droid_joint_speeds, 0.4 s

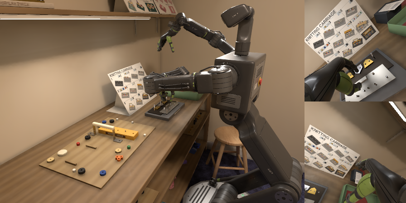R joints 112 36 -78 84 -102 92 -134, 563 -179 384, 0 0 -100, 100 0 0, 96, tips 15 -12 123, 21 106 124, 4 106 125, -13 107 122, -28 104 102. L joints 80 11 -91 105 43 -96 98, 455 -41 86, 1 0 -100, -100 -10 -1, 30, tips 15 -25 124, 24 -69 126, 6 -69 126, -10 -40 66, -21 -39 59. Torso joints 382. Base. Camera -219 1031 574, 56 -74 -37, -80 -59 -1

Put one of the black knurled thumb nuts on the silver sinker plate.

[0.00, 0.00, 0.00, 0.01, 0.00, 0.00, 0.00, 0.00, 0.000, 0.000, 0.000, 0.000, 0.000, 0.000, 0.000, 0.000, 0.000, 0.000, 0.000, 0.000, 0.000, 0.000, 0.000, 0.11, 0.62, 0.05, 0.17, 0.11, 0.43, -0.51, 0.61, 0.000, 0.000, 0.000, 0.000, 0.000, 0.000, 0.000, 0.000, 0.000, 0.000, 0.000, 0.000, 0.000, 0.000, 0.000, 0.003, 0.000, 0.000, 0.000]
